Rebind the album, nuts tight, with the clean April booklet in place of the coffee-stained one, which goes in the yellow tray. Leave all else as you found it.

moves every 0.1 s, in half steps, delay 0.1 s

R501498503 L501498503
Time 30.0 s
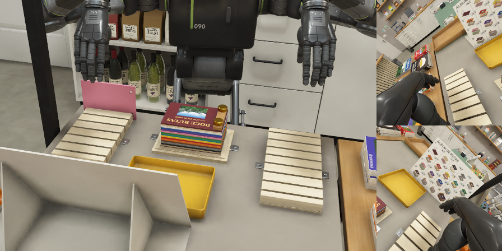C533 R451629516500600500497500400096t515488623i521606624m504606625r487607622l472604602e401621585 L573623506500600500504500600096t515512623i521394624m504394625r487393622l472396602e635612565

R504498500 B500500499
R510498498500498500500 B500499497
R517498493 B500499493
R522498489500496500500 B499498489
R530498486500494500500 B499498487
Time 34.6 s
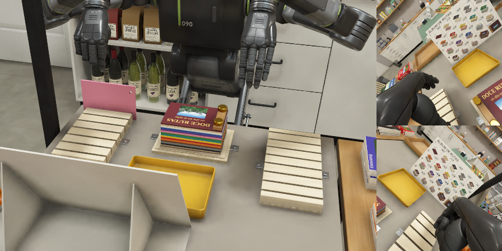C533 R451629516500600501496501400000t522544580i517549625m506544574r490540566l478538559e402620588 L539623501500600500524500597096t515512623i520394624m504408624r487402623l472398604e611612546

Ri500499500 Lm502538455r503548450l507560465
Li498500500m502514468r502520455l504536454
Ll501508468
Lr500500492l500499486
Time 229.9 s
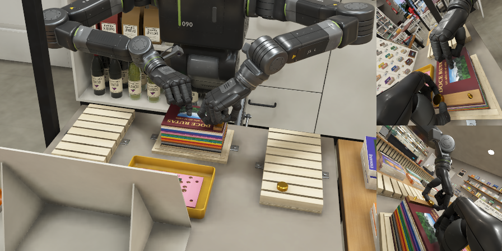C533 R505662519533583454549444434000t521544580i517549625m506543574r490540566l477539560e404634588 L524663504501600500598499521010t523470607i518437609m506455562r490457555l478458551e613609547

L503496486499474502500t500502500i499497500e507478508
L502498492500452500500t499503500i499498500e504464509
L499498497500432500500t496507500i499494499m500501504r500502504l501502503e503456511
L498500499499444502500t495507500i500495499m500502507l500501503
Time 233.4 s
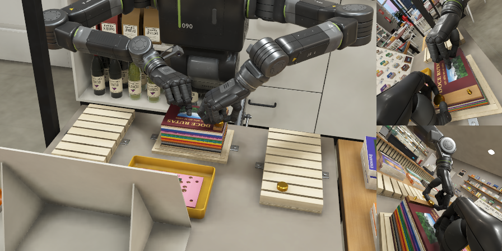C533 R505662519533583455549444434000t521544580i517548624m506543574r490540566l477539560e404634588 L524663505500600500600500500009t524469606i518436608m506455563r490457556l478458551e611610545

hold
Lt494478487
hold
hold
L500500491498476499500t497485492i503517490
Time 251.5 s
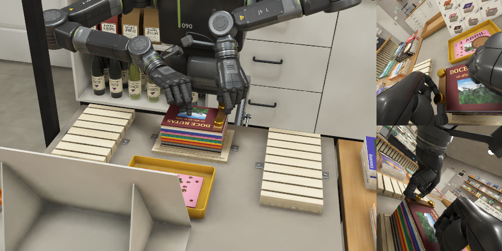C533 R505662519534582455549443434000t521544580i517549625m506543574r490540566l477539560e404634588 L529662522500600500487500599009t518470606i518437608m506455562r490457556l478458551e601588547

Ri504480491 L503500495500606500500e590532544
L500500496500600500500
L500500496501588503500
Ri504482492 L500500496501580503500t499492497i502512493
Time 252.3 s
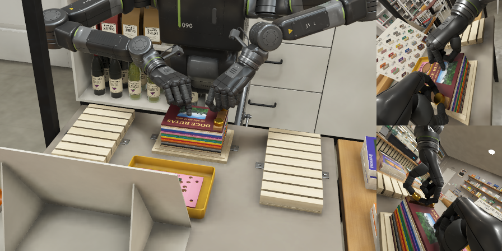C533 R505662519533583455549444434000t521544580i517547624m506543574r490540566l477539560e404634588 L529662521500600499585500553010t518470606i517435608m506455562r490457556l478458551e622596557

L500502496502500501500t499502500i500499500
Lt499504501i499497500
Ri504483492 L499500497t499505500i500495499m500501505r500501502l500500502
Lt499503500m500502507r500502506l501502505
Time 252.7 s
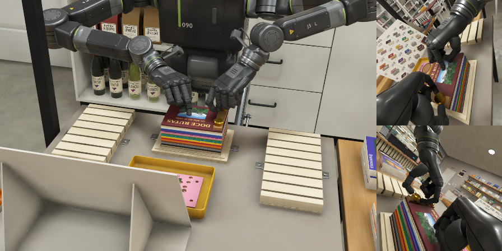C533 R505662519533583455549444434000t521544580i517547624m506543574r490540566l477539560e404634588 L529662520500600499585501553014t518473606i517433609m506455562r490457556l478458551e622597557

Ri504484492 Li500498499m500502508r500502504l501504505
Ri504483492 Lm500500506r501503504l501502505
Lm500499504r500502504l500500503
Ri504482491 Lm500499503r500501503l500500502
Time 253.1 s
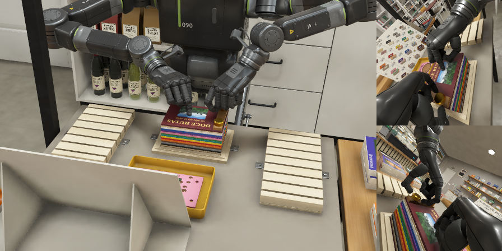C533 R505662519533583455549444434000t521544580i517548625m506543574r490540566l477539560e404634588 L529662521500600500585501553018t517476606i517429608m506457571r490460561l479461557e622597557

L506502488499500502500r500500502l500500502
L515502474498500504500r500499502
L525502477497500505500
Ri504481490 L531502496
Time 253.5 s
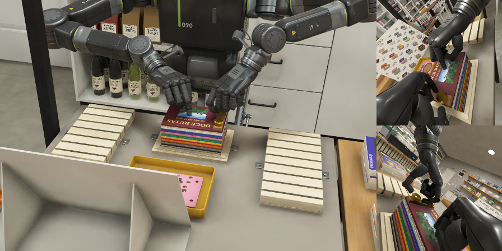C533 R505662519533583455549444434000t521544580i517548625m506543574r490540566l477539560e404634588 L530662519498600499585502553019t517476606i517429607m506456574r490461565l478461559e624598557

Ri504480490 L517500515
Ri504482491 L490500529
L472500537e488486494
Ri504482491 L471502548i500502500e489486495
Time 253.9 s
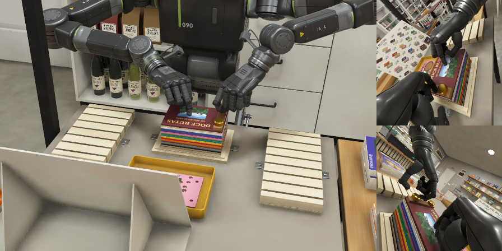C533 R505662519533583455549444434000t521544580i517548624m506543574r490540566l477539560e404634588 L534662520497600498585504553019t517476606i517429608m506456574r490460565l478461560e627600560

Ri504482491 L463500533e477486484
L448498496i501508498e450478465
L457500465e455488466
Ri504481491 L493502456i500501500e486502488
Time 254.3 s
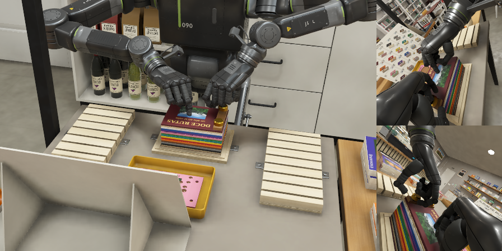C533 R505662519533583454549444434000t521544580i517548625m506543574r490540566l477539560e404634588 L526662525497600498585504553018t517476606i517430608m506456574r490460566l478461560e622596557

L521500455i500499500
Ri504480491 L529500448
L535500462t494497499i500499500
Ri504479490 L550502494t494496498
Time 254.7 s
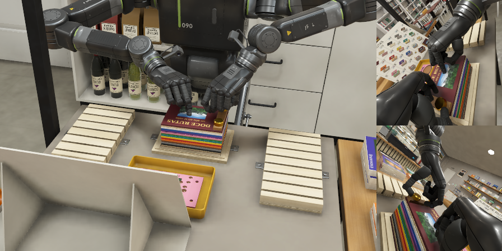C533 R505662519533583454549444434000t521544580i517549625m506543574r490540566l477539560e404634588 L527662518497600498585503553021t521480608i517430607m506456574r490460566l478461560e621597556

R498544499i504482491 L539502529t498498499
Ri504482491 L504500540t501500500
L476500542e490484497
L471502548e491486495
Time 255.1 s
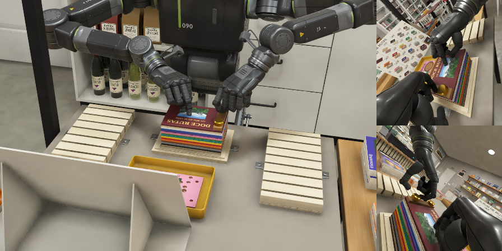C533 R505662519533583454549444434000t521544580i517547624m506543574r490540566l477539560e404634588 L533662520497600497585504553019t516476606i517428608m506456574r490460566l478461560e627600560

L463500533i501506498e479486485
L448500496i501508498e453482465
R496544498i504481491 L459502466
L493502456i500500501
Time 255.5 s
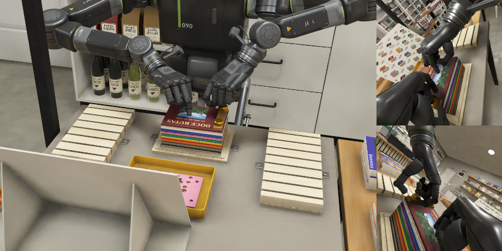C533 R505662519533583455549444434000t521544580i517548624m506543574r490540566l477539560e404634588 L527662526497600498585504553019t517477607i517429608m506456574r490460566l478461560e622596557

L521500455i500499500
Ri504481491 L527500447
L535500462t495496499
L549500496t495496498
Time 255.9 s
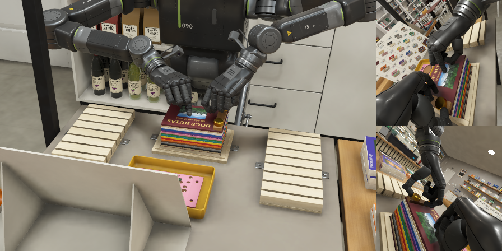C533 R505662519533583455549444434000t521544580i517548625m506543574r490540566l477539560e404634588 L526662519497600498585503553021t521480608i517430608m506456574r490460566l478461560e621597556

R498544499i504481491 L538502531
L504500540t500500499e515498514
L476500542t501501500e490482497
L469500547e489484495
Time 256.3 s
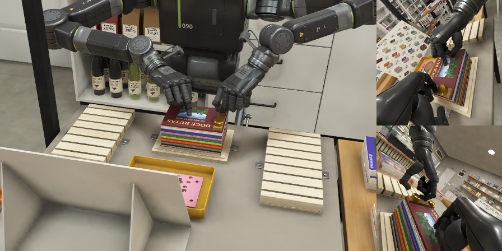C533 R505662519533583455549444434000t521544580i517547624m506543574r490540566l477539560e404634588 L533662520497600497585504553018t516476606i517428608m506456574r490460566l478461560e627600560

L461502532i501506498
Ri504483492 L448500496i501508498
L459500466
L492500458i500500501
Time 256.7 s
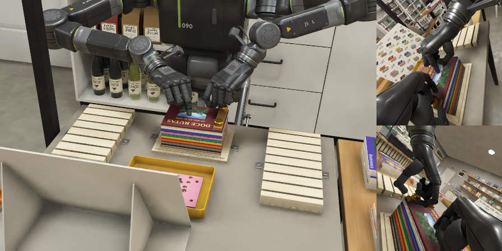C533 R505662519533583455549444434000t521544580i517547624m506543574r490540566l477539560e404634588 L526662525497600498585504553019t517477606i517430607m506456574r490460566l478461560e622597556

Ri504483492 L521502455i500499500
L527500447t497498500
L536500460t494496499i500499500
L549500496t495495498e543508535
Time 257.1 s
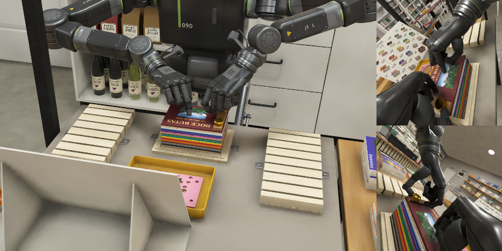C533 R505662519533583454549444434000t521544580i517549625m506543574r490540566l477539560e404634588 L527662518497600498585503553022t520480608i517430608m506456574r490460566l478461560e621598556

Ri504482491 L539502529t499498499e538504535
L504500540t501500500e513500514
L478502543e495494497
Ri504481491 L472500546
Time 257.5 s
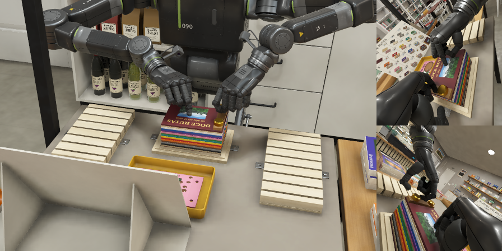C533 R505662519533583454549444434000t521544580i517548625m506543574r490540566l477539560e404634588 L533662520497600497585504553018t516476606i516428608m506456574r490460566l478461560e627599560

Ri504481490 L463502533i501506498
Ri504481491 L448500496i501508497
Ri504481491 L459500466
L493502456i500501500
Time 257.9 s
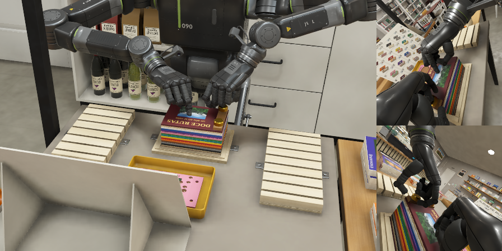C533 R505662519533583454549444434000t521544580i517548625m506543574r490540566l477539560e404634588 L526662525497600498585504553018t517476606i517430608m506456574r490460566l478461560e622597557

L521500455i500499501
R499542497 L527500447
L527500456t494497499
R499544497 L525500481t494496498e517500515
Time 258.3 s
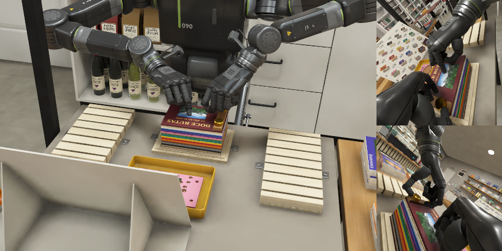C533 R505662519533583454549444434000t521544580i517548625m506543574r490540566l477539560e404634588 L526662519497600498585503553021t522480608i517430608m506456574r490460566l478461560e621598556

L521502506e519502516
Ri504482491 L513500509t500500499e512502511
Lt501500500
hold
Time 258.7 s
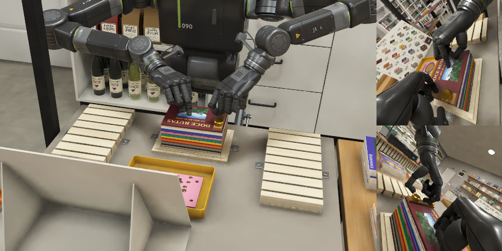C533 R505662519533583455549444434000t521544580i517548624m506543574r490540566l477539560e404634588 L531662517497600498585504553018t516476606i517430608m506456574r490460566l478461560e624598558

R496546498
L503502499
L515500506
L521500515
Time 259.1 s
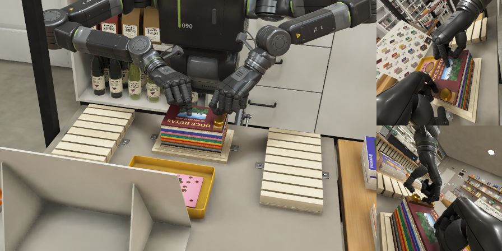C533 R505662519533583455549444434000t521544580i517548625m506543574r490540566l477539560e404634588 L532662517497600498585504553018t517476606i517430608m506456574r490460566l478461560e624598558

L502500526
L478502534
L470502541
L468502544i501505498
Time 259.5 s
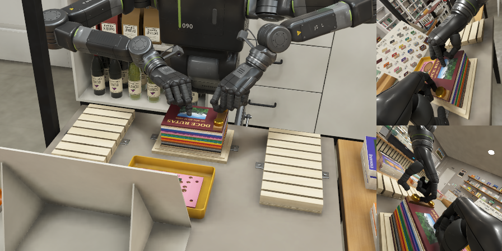C533 R505662519533583455549444434000t521544580i517547624m506543574r490540566l477539560e404634588 L532663522497600498584504553021t517476606i516424610m506456574r490460566l478461560e627599560

L456500516i501507497e465480475
R498544499 L448498478i501506497
Ri504481491 L475500458i500501500
L509502455i500499501
